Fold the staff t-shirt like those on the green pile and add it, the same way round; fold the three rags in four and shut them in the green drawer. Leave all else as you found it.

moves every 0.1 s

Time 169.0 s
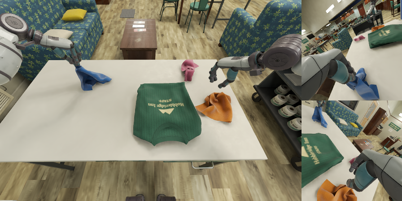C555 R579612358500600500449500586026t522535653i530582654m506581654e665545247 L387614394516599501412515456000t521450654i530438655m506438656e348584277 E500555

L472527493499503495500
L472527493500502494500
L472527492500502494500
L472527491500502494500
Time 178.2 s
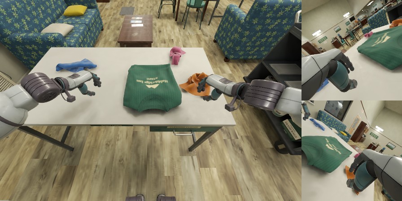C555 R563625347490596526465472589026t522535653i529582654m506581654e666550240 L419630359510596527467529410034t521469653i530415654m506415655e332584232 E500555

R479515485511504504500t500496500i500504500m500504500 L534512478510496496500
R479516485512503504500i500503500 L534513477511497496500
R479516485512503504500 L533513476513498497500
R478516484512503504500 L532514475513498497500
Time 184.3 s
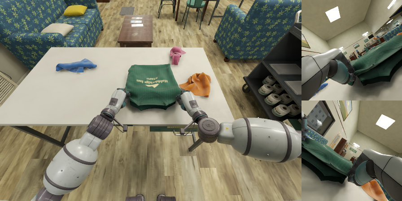C555 R537644354486574565484433573000t521547654i530564655m506560654e652584260 L459645357515574565484567427000t522451654i530432656m506439655e385644208 E500555

R500489503 L499489502501499500500
R500482504501501500500e502493503 L499482503502499500500
R501477505502501501500e503490503 L499477504502499499500
R501475505502502501500 L498475504502499499500
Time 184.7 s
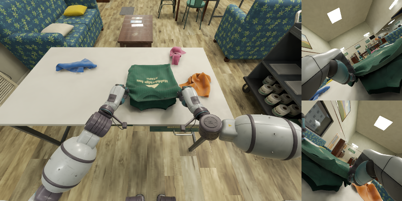C555 R538636356487573568486431571000t521548654i530564655m506560654e653581260 L459637358514573567486569429000t522451654i530432656m506439655e385644210 E500555

R501476505502502500500 L498476504502498500500
R501478505502501500500 L499479503e498499510
R501481504 L500481503501499500500e497499510
R500485503501501501500 L500485503502499500500e499499507
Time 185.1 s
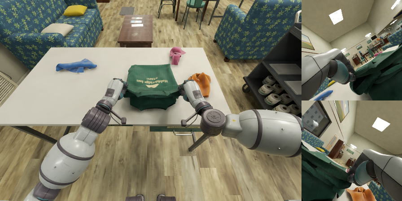C555 R538627358488571569487430570000t521548654i530564655m506560654e654579261 L458628360513571569487570430000t522451654i530432656m506439655e384644215 E500555

R500491502 L499491502e500501504
R500495501 L499495501
hold
R500499500501500500500
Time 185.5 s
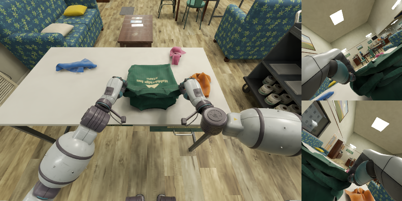C555 R538625358488571570488429570000t521548654i530564655m506560654e654578261 L458626360512570570487571431000t522451654i530432656m506439655e384644216 E500555

hold
hold
hold
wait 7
R500492505498500499500 L500491504498500500500
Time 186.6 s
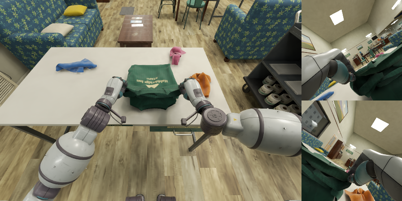C555 R538625358488571570488429570000t522548654i530564655m506560654e654578261 L458626360512571570487571430000t522451654i530432656m506439655e384644216 E500555

R500482512496501499500 L500482510496499500500
R500473519493501499500 L500473518493499501500
R499470523491501499500e498479519 L500469523491499501500
R500467527491501498500 L500465525491499501500
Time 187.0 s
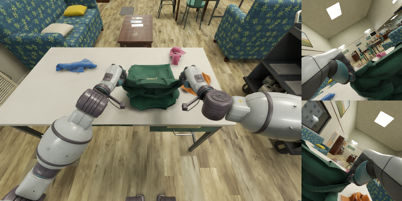C555 R538613366490578562488437577000t521548654i530564655m506560654e653572266 L458614368511577562488563423000t522451654i530432656m506439655e381641234 E500555

R500468528491501498500 L500466526490499502500
R500469529491502498500 L500467528490499502500
R499469531490502499500e491479527 L500468529490499501500
R500472533489502499500e489478528 L500471531489498501500
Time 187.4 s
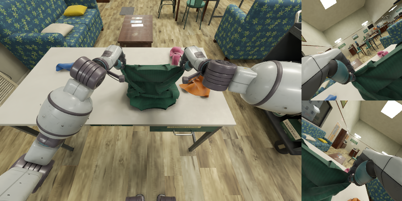C555 R538600379493586551489449585000t521548654i530564655m506560654e650564277 L458601380508586550489551415000t522451654i530432656m506439655e382634261 E500555

R500473535488502498500e487479529 L499471533488498502500
R500475536488502498500e484480530 L499473535488498502500
R499476536488502499500e482481530 L500475535488498501500
R499480533489502499500e483483527 L500479532490498501500
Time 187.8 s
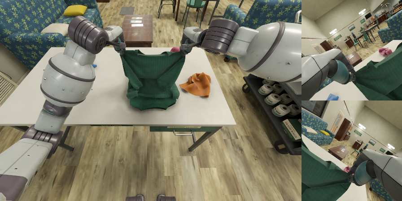C555 R537590393496594534490465593000t521548654i530565655m506560654e644555289 L458590394504594534490534407000t522451654i530432656m506440655e388623286 E500555

R499484529491502499500e484486523 L500482528491499501500
R500489522494502499500e488490517 L500488521493499501500m500504497
R500491516496501500500 L500491515496499501500
L500497507
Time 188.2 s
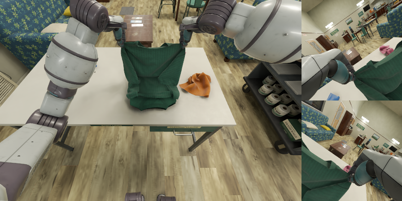C555 R537586401498597526492474596000t521548654i530565655m506560655e638551297 L458587401503597525491525404000t521450654i530432656m506443653e394614298 E500555

R501497502
hold
hold
hold
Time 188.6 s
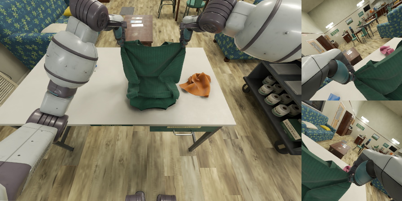C555 R537585402498597526492474596000t521548654i530565655m506560655e638550298 L457586402502597526491526404000t521450654i530432656m506443653e394614299 E500555

L500500501 B501500500
B510500500
B524500500
B538500500
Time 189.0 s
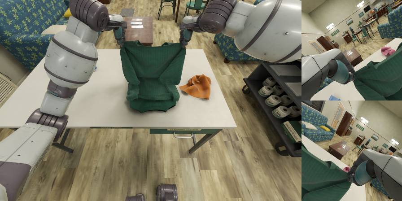C555 R537584402498596527492473596000t521548654i530565655m506560655e638551298 L457585403502596527491527404000t521450654i530432656m506443653e394614299 E500555

B550500500
B557500501
B558500501
B553500500
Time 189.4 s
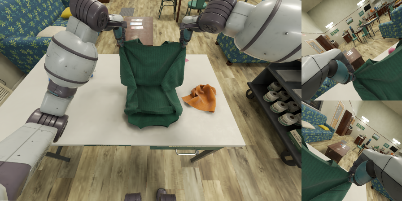C555 R537586402498597526492474596000t521548654i530565655m506560655e638550296 L457586402502597526491526404000t521450654i530432656m506443653e394614298 E500555

B543500500
B530500500
B515500500
hold
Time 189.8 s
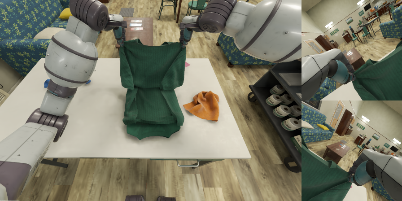C555 R537586401498597525492475596000t521548654i530565655m506560655e638550296 L457586402502597525491525404000t521450654i530432656m506443652e394613298 E500555

hold
hold
hold
hold
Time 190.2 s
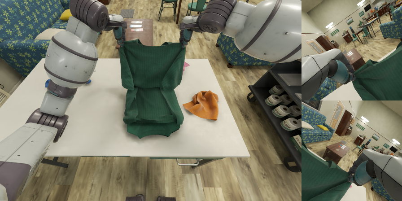C555 R537585402498596526492474596000t521548654i530565655m506560655e638550298 L457586402502597526491526404000t521450654i530432656m506443652e394614299 E500555

hold
hold
hold
hold
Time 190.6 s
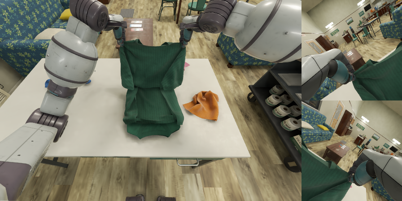C555 R537585402498597526492474596000t521548654i530565655m506560655e638550298 L457586402502597526491526404000t521450654i530432656m506443652e394614299 E500555

hold
hold
hold
hold
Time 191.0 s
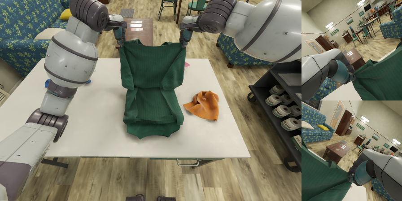C555 R537586402498597526492474596000t521548654i530565655m506560655e638550297 L457586402502597526491526404000t521450654i530432656m506443652e394614299 E500555

hold
hold
hold
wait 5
R500505506499500500500 L500505506499500500500
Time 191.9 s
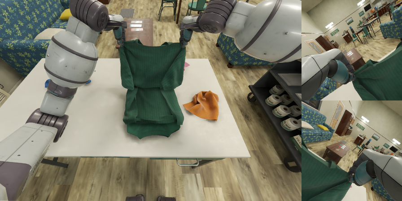C555 R537586402498597526492474596000t521548654i530565655m506560655e638550297 L457586402502597526491526404000t521450654i530432656m506443652e394614299 E500555

R499511513497501500500 L499511513497500500500
R498519521496501500500 L498518521496499500500
R498523526495501499500 L498522526496499500500
R498525527495501499500 L498525527495499501500
